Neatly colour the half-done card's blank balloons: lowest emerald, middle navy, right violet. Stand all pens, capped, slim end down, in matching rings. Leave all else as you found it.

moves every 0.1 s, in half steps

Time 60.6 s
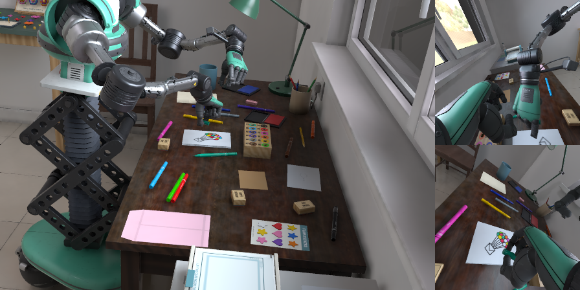C527 R503678639501600500536500593002t517534606i519557607m506545562r490542556l478542551e449614548 L518646645472590467469524592015t517474606i517432608m506457574r490459566l479461559e467635735

R495518445501460502500 L522570410519506489500
R495518445500460500500 L521578416521506485500
R496520446498460501500 L517586427522504479500
R496520449498460501500 L513590436524504475500
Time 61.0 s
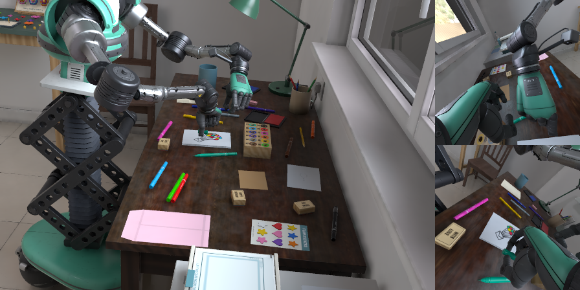C527 R502682628500600500509500600002t517534606i519557607m506545562r490542556l478542551e446613546 L522662629478596481475513596015t517474606i517432608m506457574r490459566l479461559e472633720

R495518455500462500500 L508588453522506472500
R495516459502466499500 L504584468520506473500
R497512468500472500500 L502574482517504476500
R498510477498480501500 L499560488512502479500
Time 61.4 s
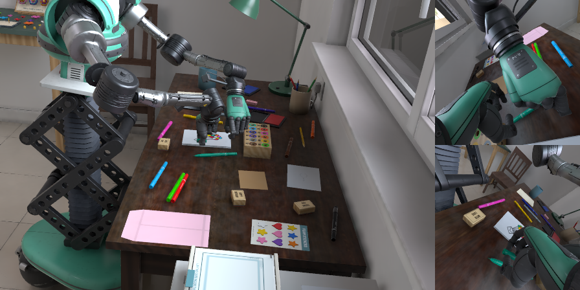C527 R501685619500600501485499599002t517534606i519557607m506545562r490542556l478542551e445614546 L524680622494600497480502598015t517474606i517432608m506457574r490459566l479461559e472633711

R499504488500488500500 L499544496507502485500e495504496
L499532498e497502500
L501516502
L498508501
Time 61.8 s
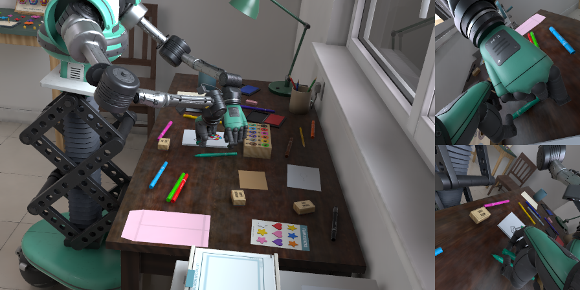C527 R501686618500600501480499598002t517534606i519557607m506545562r490542556l478542551e445614546 L524687621500600500480500598015t517474606i517432608m506457574r490459566l479461559e471634711

L500500500
hold
R500500500
Rt503508497r500501500 L500506503500498500500
L498516504500494500500
